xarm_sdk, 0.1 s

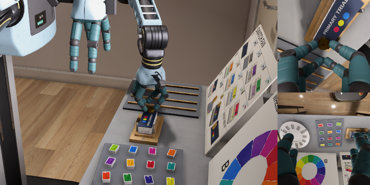R 365 -348 320, 0 0 -100, 0 100 0, 112, tips 19 -66 131, 19 66 131, -19 66 131, -19 -66 131. L 459 -59 62, -4 7 -100, -88 -48 0, 18, tips 19 17 131, 19 -18 130, -19 -6 127, -19 7 127. Base. Camera 579 -1092 611, -13 89 -44, 99 16 3
right.set_servo_cartesian([365.4, -347.9, 320.0, 179.9, -0.1, -180.0])
right.set_gripper_position(850)
right.move_thumb(18.6, -65.9, 131.2)
right.move_index(18.6, 65.7, 131.2)
right.move_middle(-18.6, 65.7, 131.2)
right.move_ring(-18.6, -65.7, 131.2)
left.set_servo_cartesian([459.1, -59.2, 62.3, 179.8, 4.9, -61.6])
left.set_gripper_position(140)
left.move_thumb(19.0, 17.1, 130.8)
left.move_index(18.6, -17.6, 130.5)
left.move_middle(-18.6, -6.2, 127.4)
left.move_ring(-18.6, 7.0, 127.3)
base.move(0.0, 0.0, 0.0)

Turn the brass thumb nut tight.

right.set_servo_cartesian([365.7, -347.8, 320.0, 179.9, -0.1, -180.0])
left.set_servo_cartesian([470.2, -57.2, 61.7, 179.8, 5.0, -98.6])
left.set_gripper_position(25)
left.move_thumb(18.1, 10.1, 128.8)
left.move_index(18.6, -7.5, 127.5)
left.move_middle(-18.6, -7.0, 127.3)
left.move_ring(-18.6, 8.0, 127.3)
base.move(0.2, 0.0, 0.0)
